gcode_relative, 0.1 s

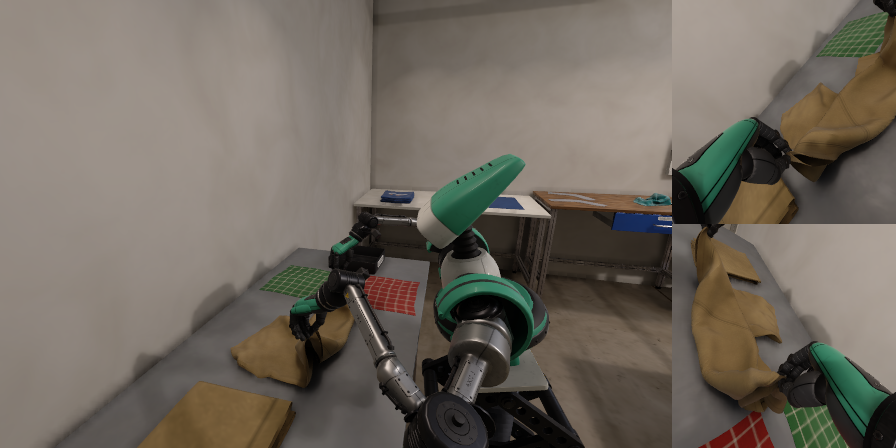R 473 -239 151, 7 6 -100, 82 57 9, 0, tips 14 51 120, 23 60 126, 5 53 123, -12 51 122, -28 53 109. L 472 179 172, 9 -4 -100, -90 43 -10, 0, tips 16 -50 121, 22 -61 126, 5 -48 123, -12 -50 122, -27 -52 109. Base. Camera 252 884 681, 20 -94 -29, -98 -20 -1

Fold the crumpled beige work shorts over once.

T1 G91 G1 X-0.3 Y4.0 Z-4.3 A-0.2 B0.3 C0.0 S0.1
